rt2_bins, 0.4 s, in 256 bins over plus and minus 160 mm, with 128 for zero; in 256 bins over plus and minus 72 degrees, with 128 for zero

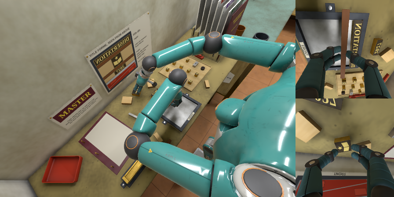R 618 49 64, 33 16 -93, -33 94 5, 32, tips 0 -25 146, 12 24 146, -12 24 147. L 404 8 76, 10 -7 -99, 99 -5 11, 7, tips 0 10 144, 12 -14 146, -12 -14 146. Base. Camera 214 351 740, 39 -35 -85, -76 -64 -8

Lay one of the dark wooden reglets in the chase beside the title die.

0 135 131 127 124 128 138 191 128 128 128 128 128 128 128 128 128 127 117 124 127 131 132 255 128 128 128 128 128 128 128 128 128 128 128 128
